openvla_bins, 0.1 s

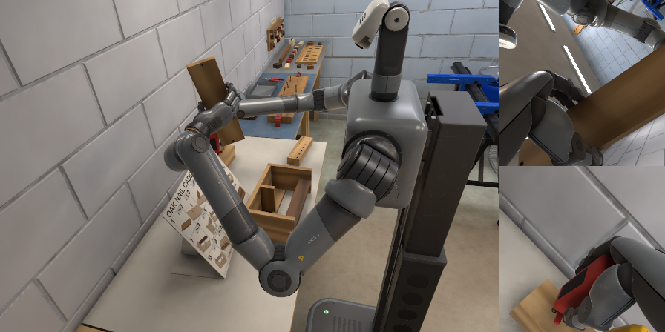R -157 -104 1461, 0 81 59, -100 -3 5, 47, tips 17 13 124, 26 78 125, 6 75 124, -15 77 121. L -91 -182 921, -19 -69 70, -95 31 5, 69, tips 16 -4 124, 27 -89 124, 6 -90 124, -16 -90 121. Base. Camera 892, -8 -82 -57

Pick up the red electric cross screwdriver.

128 128 128 128 128 128 103 128 129 128 127 126 128 128 127 128 128 127 128 128 128 128 128 128 128 144 128 128 128 128 128 128 128 128 128 128 128 128 128 128 128
